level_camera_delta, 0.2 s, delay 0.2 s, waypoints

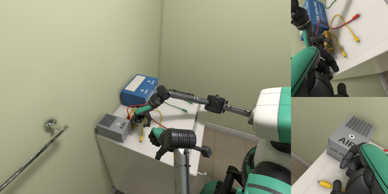R -30 616 506, -4 92 -40, -98 3 18, 13, tips 17 27 107, 18 67 108, 6 43 75, -10 40 66, -21 39 60. L 39 522 313, -38 92 -8, -12 -13 -98, 14, tips 17 -26 107, 17 -67 108, 6 -43 74, -10 -40 66, -21 -39 60. Base. Camera 1553, -1 63 78, 100 1 0

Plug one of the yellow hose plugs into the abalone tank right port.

R504504504507491500499i500500500m500500499r500500500l500500499 L500500501500500501499t500501500i500499500m500500500r500500499l500500500 B500500500
